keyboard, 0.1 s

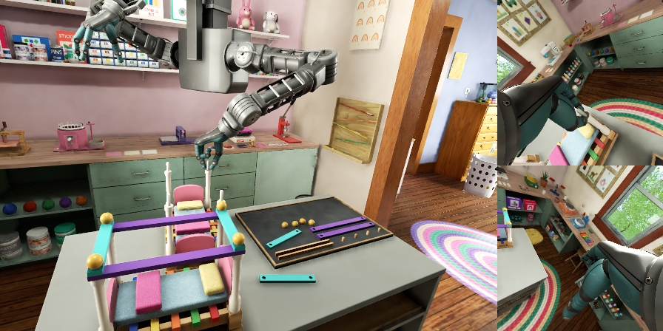R -448 -10 867, 0 100 0, -56 0 -83, 96, tips 15 -12 123, 21 106 124, 4 106 125, -13 107 122. L -112 293 797, -5 100 1, 97 6 -23, 3, tips 15 -34 124, 16 -58 125, 6 -45 65, -10 -42 58. Base. Camera 507, 2 34 94, 100 -6 0

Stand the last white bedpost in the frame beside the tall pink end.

L> r5 z6 thumb 0 -2 0 middle 0 0 1 ring 0 0 2
